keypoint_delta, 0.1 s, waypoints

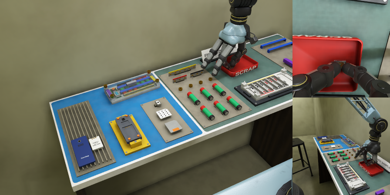R 303 641 1008, -6 100 -3, -89 -6 -44, 1, tips 0 -13 176, 30 101 173, 0 11 178, -30 110 169. Base. Camera 670, -4 62 78, 100 7 0

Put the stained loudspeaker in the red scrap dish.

R500501500504500502496499498t500498500i500518488m500501499r500508493 B500500500
